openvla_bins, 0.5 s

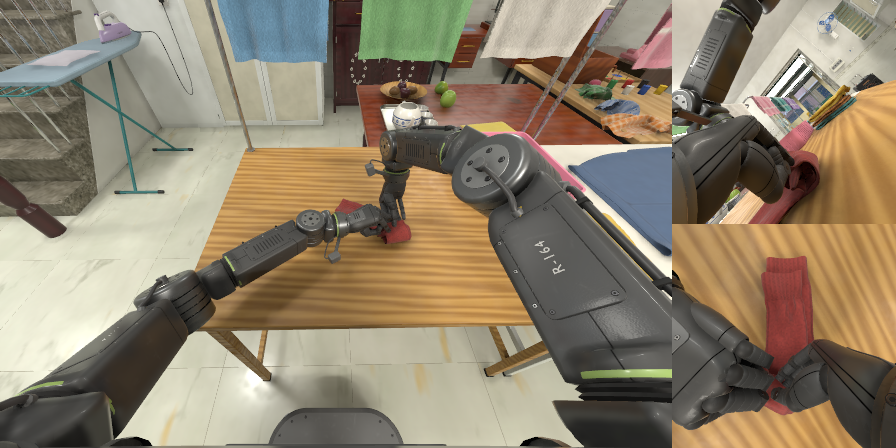R 151 -3 652, 19 98 -4, -15 7 99, 3, tips 13 31 104, 17 47 105, 4 47 105, -10 42 102, -23 43 92. L 132 15 635, 72 31 62, -65 62 45, 0, tips 17 -37 68, 15 -41 105, 5 -37 62, -9 -34 56, -19 -32 50. Base. Head 0 48. Camera 1306, 0 -67 -75

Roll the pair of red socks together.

129 125 129 135 128 131 81 128 114 129 128 141 129 128 138 129 127 140 129 126 143 130 128 128 128 128 128 128 0 128 128 128 128 128 128 128 128 128 128 128 128 128 128 128 128 128 128 128 128
